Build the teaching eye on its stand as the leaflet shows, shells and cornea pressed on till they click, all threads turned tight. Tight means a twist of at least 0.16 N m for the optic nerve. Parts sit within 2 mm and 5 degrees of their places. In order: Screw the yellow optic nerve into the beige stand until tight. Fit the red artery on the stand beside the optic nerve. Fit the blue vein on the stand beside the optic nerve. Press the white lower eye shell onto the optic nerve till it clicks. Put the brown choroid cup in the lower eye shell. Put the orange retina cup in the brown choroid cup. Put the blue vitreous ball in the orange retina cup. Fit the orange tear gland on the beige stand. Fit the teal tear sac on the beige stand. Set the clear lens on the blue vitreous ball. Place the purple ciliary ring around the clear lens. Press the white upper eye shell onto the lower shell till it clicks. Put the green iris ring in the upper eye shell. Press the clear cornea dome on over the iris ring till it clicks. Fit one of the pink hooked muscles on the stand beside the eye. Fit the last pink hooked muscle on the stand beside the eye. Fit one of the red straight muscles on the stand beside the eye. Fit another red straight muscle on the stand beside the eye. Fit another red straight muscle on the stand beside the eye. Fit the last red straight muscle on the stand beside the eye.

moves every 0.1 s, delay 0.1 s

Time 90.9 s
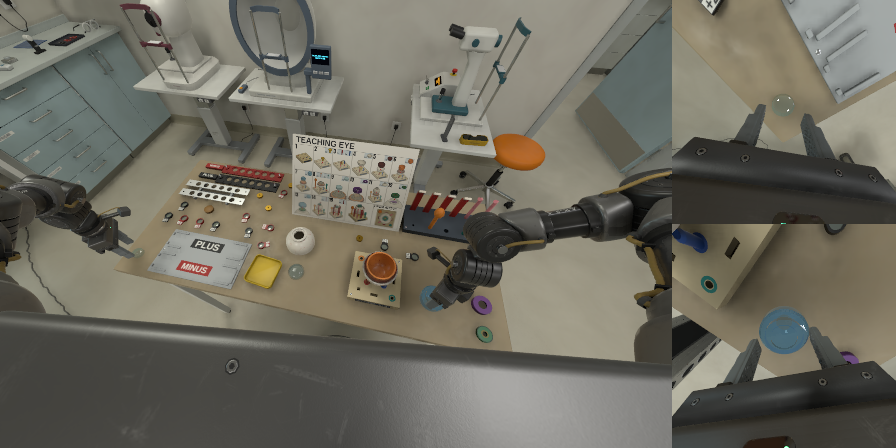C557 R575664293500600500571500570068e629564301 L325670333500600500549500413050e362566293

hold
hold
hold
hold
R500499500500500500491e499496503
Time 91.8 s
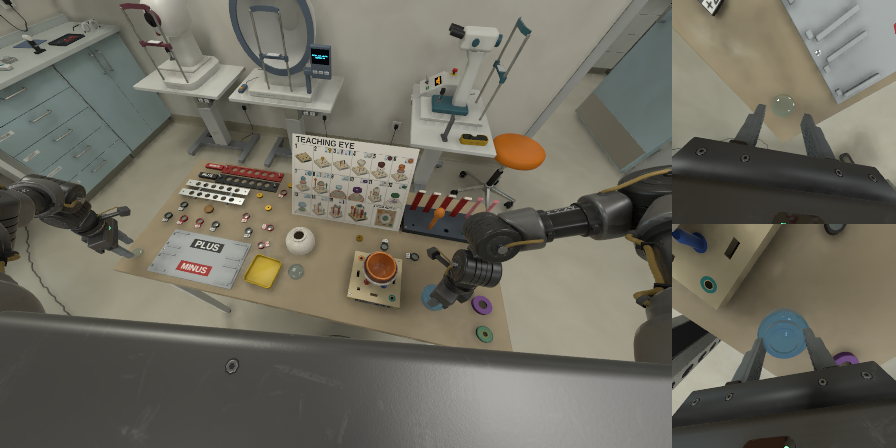C557 R575662293500600500571500570054e628564301 L325669333500600500549500413050e362566292

R471450509
R463450515
R457452520e454454531 Le500500499
R456454522e454454525
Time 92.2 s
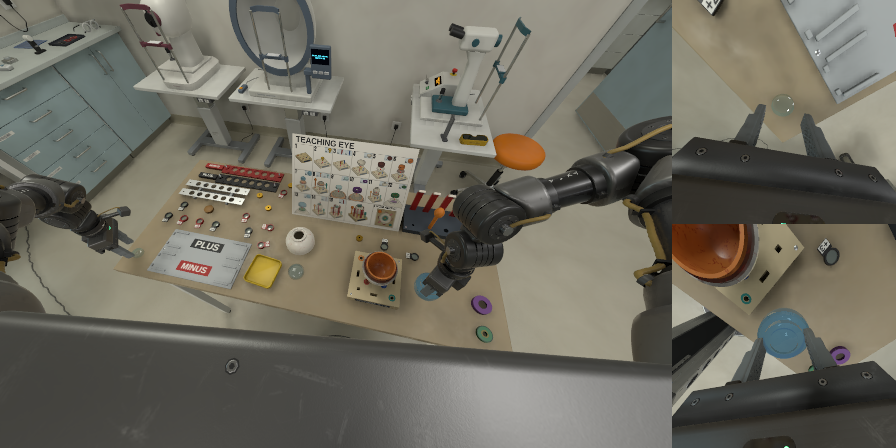C557 R564644297500600500571500570054e619551311 L325670333500600500549500413050e362566293

R456455522e456455519
R456458522e460458514
R457465520e459466510
R458476519e462478509
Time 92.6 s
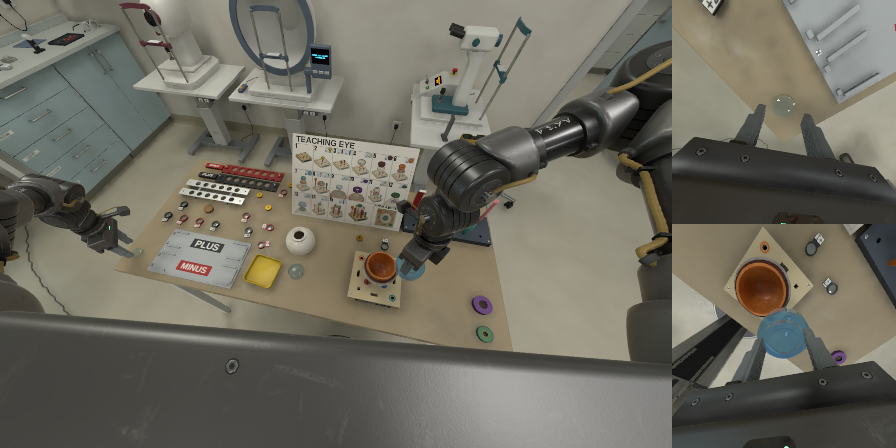C557 R547627305500600500571500570054e602533319 L325669333500600500549500413050e362566292

R466496514e469497509
R475513510e477512509
R487530505e485526508
R495535502e491530506
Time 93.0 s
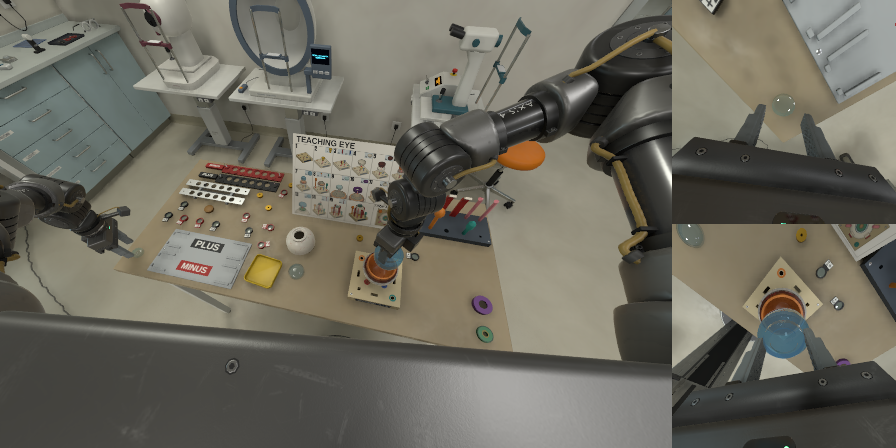C557 R535627310500600500571500570054e589530322 L325670333500600500549500413050e362566292

R499530500e497525504
R500519499
R500508499
hold
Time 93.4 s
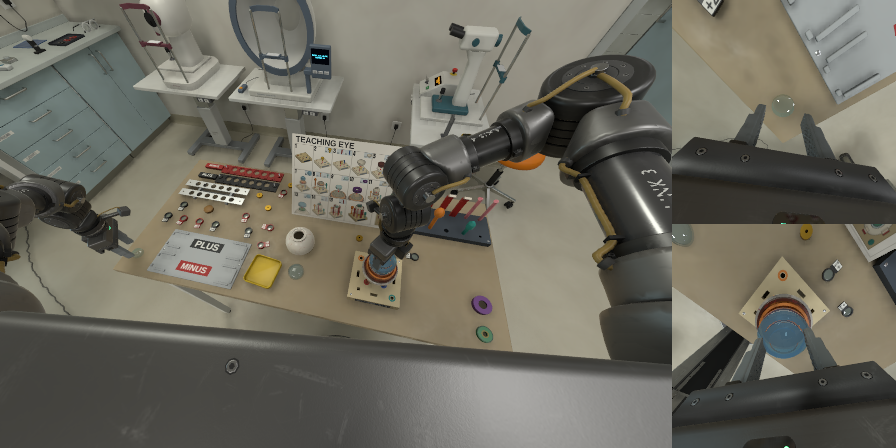C557 R534637311500600500571500570054e586540324 L325669333500600500549500413050e362566292

hold
hold
hold
hold
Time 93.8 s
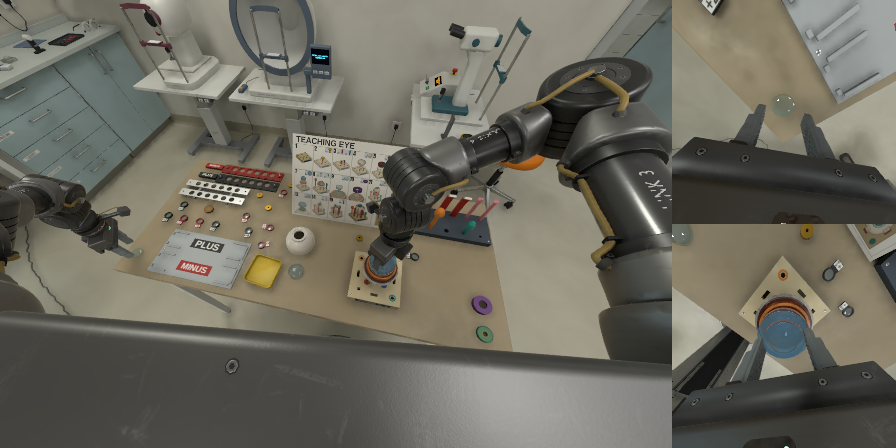C557 R534637310500600500571500570054e586540324 L325669333500600500549500413050e362566292

R500500500
R500503500
R500505500
R501506500
R501506500
